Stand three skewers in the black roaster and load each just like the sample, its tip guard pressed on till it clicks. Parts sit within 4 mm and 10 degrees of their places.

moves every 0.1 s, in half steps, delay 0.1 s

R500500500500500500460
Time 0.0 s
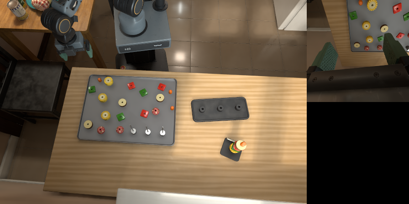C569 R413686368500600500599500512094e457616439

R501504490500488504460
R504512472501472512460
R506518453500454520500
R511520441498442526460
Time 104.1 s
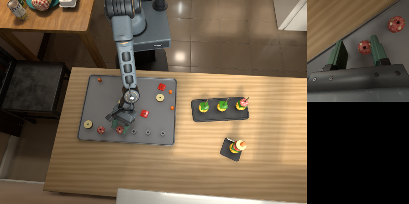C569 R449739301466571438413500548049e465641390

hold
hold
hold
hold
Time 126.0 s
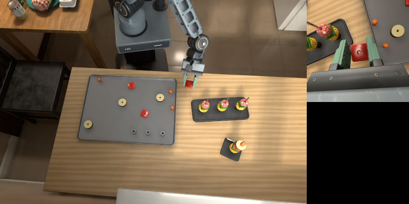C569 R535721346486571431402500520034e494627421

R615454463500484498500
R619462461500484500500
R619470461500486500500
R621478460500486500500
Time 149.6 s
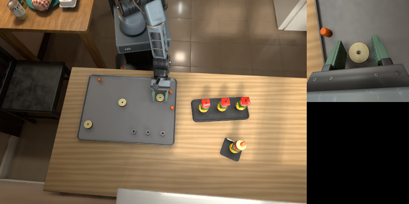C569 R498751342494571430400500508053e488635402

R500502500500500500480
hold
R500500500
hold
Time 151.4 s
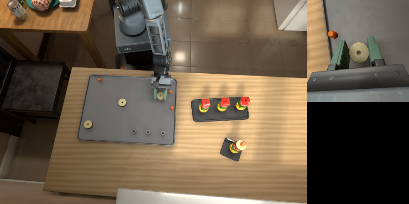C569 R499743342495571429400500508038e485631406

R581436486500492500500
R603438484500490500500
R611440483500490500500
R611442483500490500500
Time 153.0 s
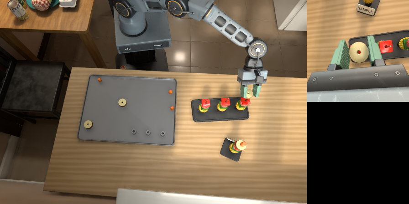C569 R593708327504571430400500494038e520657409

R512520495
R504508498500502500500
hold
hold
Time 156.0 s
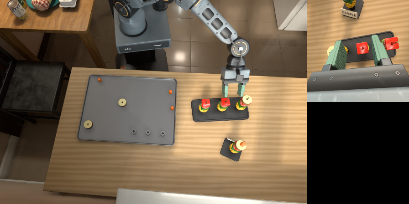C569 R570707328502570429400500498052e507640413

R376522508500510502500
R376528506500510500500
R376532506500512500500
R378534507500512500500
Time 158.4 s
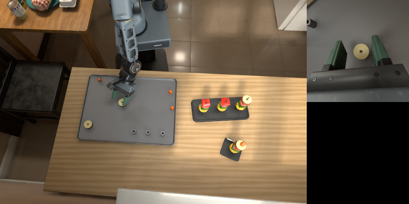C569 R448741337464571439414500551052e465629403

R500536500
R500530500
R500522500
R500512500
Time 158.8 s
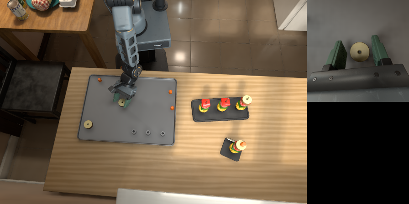C569 R448749337464571439414500551052e465634397

hold
hold
R500500500500500500480
hold
hold
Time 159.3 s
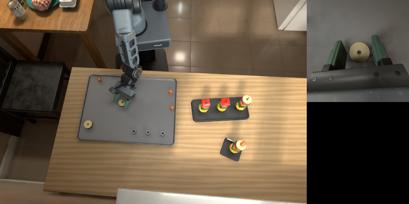C569 R448751337464571439414500551052e465635395

hold
hold
hold
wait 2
R500474502
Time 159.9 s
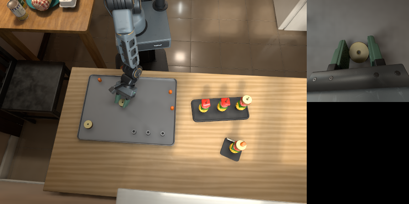C569 R448751337464571439414500551038e465635395

R506446502500498500500
R526434498500494500500
R550436494500490500500
R580442492500484500500
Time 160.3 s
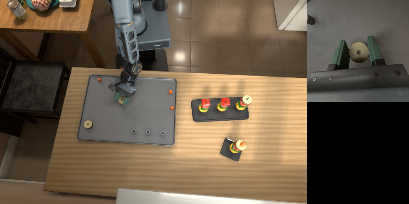C569 R451741336465571438413500549038e466629403

R604450492500480500500
R615454489500478500500
R617452489500478500500
R615452489500480498500
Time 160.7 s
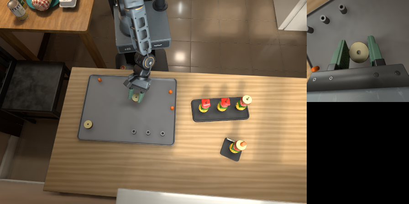C569 R472730334474570434407500537038e472624414

R615452489500480498500
R617456489502480500500
R617456489500480500500
R617460489500482500500
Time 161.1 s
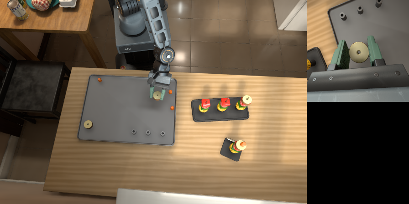C569 R498719332484571431403500522038e478622419

R619464489500484500500
R621470489500484498500
R621472489500486498500
R621478489500486500500
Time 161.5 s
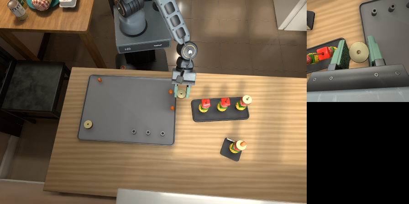C569 R525711330493571429400500510038e486625419

R621484489500486500500
R624490490500488500500
R622496491500490500500
R610502489500492498500
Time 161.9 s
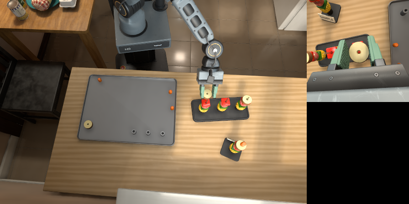C569 R552707327500571429400499500038e498632415

R592510491500494498500
R560520493
R530528496498498500500
R510520497
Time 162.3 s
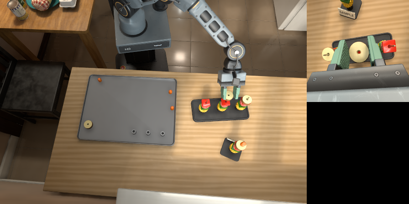C569 R572710326503571430400500496038e509642411

hold
hold
hold
hold
hold
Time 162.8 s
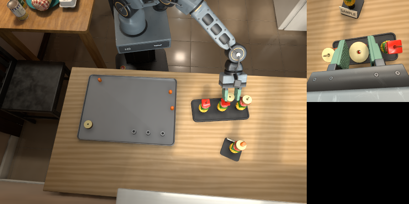C569 R573712326503571429400500495038e510644410

R498500498
hold
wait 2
R500506502
R500512502
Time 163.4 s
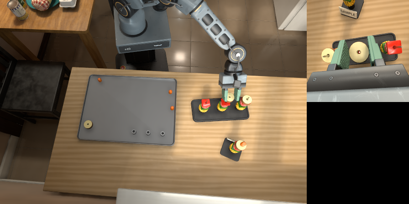C569 R573712325503571429400500495038e510644410

R502516500
R500520500
R500528500
R500534500
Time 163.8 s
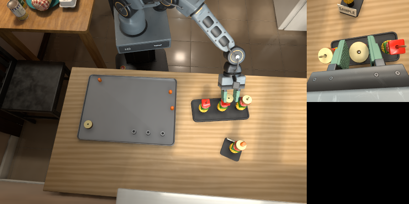C569 R573717326503571429400500495038e511645410

R500532500
R500526500500500500514
hold
hold
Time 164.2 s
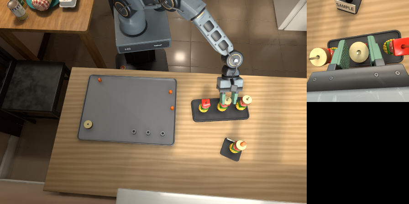C569 R573723326503571429400500495038e513648408

R498500500
hold
R500500500
hold
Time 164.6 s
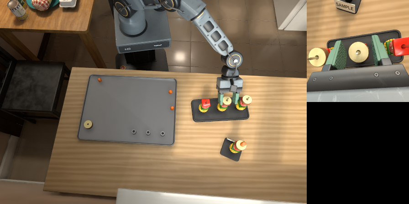C569 R573723326503571429400500495052e513648408

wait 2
R500470500
R494440500
R466428497500504498500
R435438493500506500500
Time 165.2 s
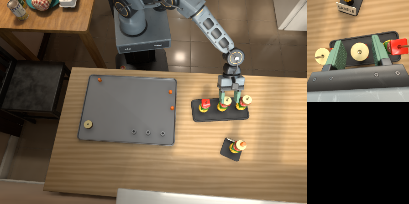C569 R573717326503571429400500495052e511645410

R405470487500510500500
R383508487500514500500
R375526486500514500500
R375526486500516500500
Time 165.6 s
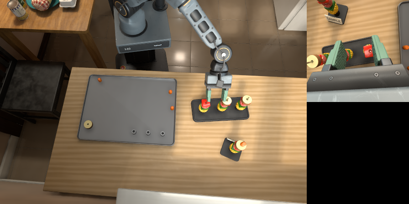C569 R553710323498570429400500502052e500635412

R375526486500518500500
R375526486500518502500
R375526486500518502500
R375526486500518500500
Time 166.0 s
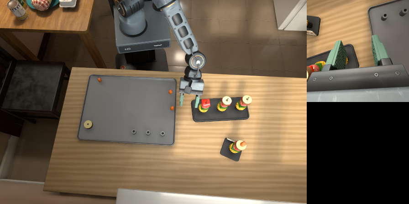C569 R525716320490570430401500515052e490630411

R375524486500520500500
R375524488500522500500
R375524488500522500500
R375526486500522502500
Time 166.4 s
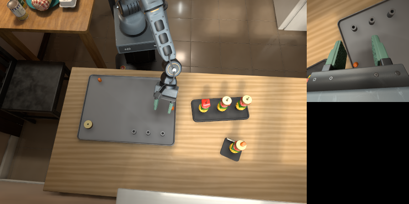C569 R497721317480571432404501529052e481628408

R375526486500522502500
R375526488500522500500
R375526488500522500500
R375524486500520502500
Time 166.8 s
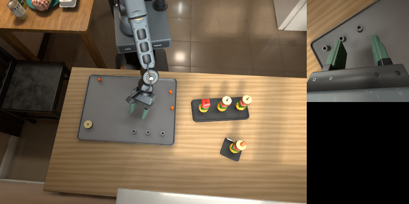C569 R469727315469571437411500545052e472630404

R375524486500520502500
R375524488500520500500
R377524486498520500500
R377524486498520500500
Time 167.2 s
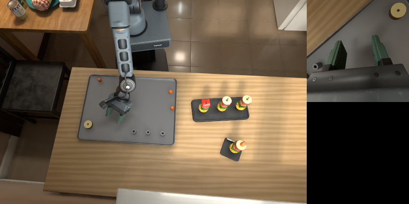C569 R441733312459571443418500558052e462634397

R379524485500518502500
R385522487500516502500
R409518489500512500500
R439512493500508500500
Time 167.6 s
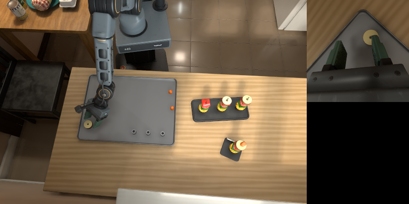C569 R414739309452571449427500569052e451640392

R472504496
R492500497
hold
hold
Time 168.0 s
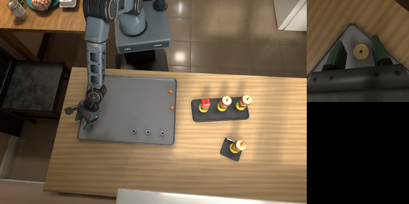C569 R406740308450571450430500571052e447643390

hold
hold
R502500500
hold
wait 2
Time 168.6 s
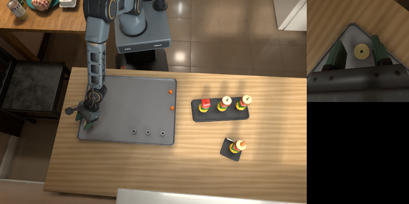C569 R406740308450571450430500571052e447643390

R502516502
R502532502
R500540500
R498536500
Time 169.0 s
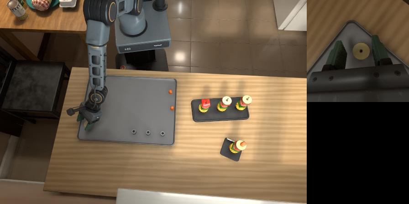C569 R406745309450571450430500571052e447645388

R500530500
R500522500
R500512500
R500502500
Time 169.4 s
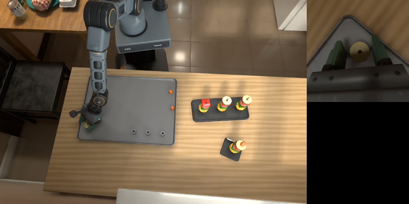C569 R406751309450571450430500571052e446649385

hold
R500500500500500500480
R500500500
hold
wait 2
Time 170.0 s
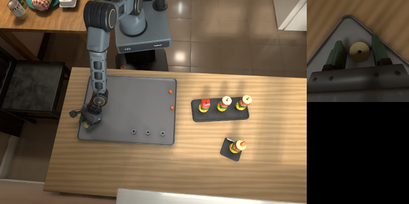C569 R406751309450571450430500571048e446649385

hold
hold
hold
R502472500
R506446502
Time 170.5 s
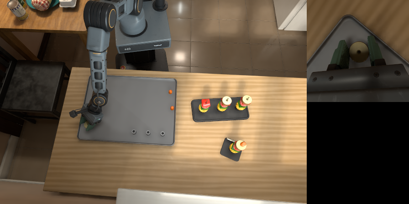C569 R406751309450571450430500571039e446649385

R529434506500496500500
R557438508500492500500
R587446509500488500500
R609454512500484500500
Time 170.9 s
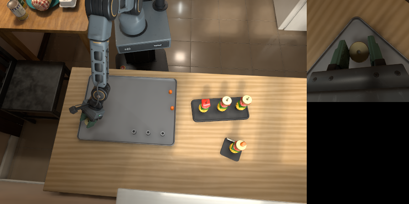C569 R413738309451571449428500569039e450640392

R619456513500482500500
R621458515500480500500
R621458515502480500500
R621458513502478500500
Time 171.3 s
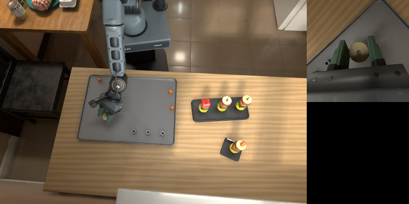C569 R438728312459570442419500558039e461631400

R621458513500478500500
R621460513500478500500
R623462512500476500500
R623464512500476498500
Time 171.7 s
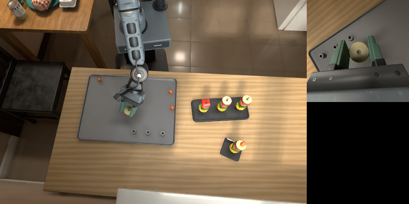C569 R465718315468570436410500545039e470626409

R625468514500476498500
R627472514500476500500
R627476512502476500500
R627480512502476500500
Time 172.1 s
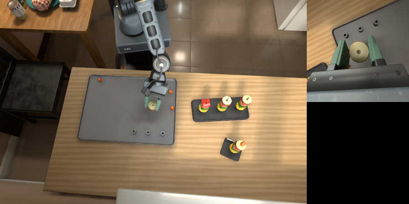C569 R493711318480570432404500528039e477624415

R627486514500478500500
R629490514500478498500
R629494514500478498500
R627498514500478500500
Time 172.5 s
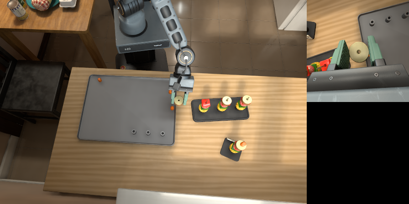C569 R521707321492571430401500511039e485626416

R617502513500482500500
R599510512500486500500
R565522507500490498500
R534528503500494498500
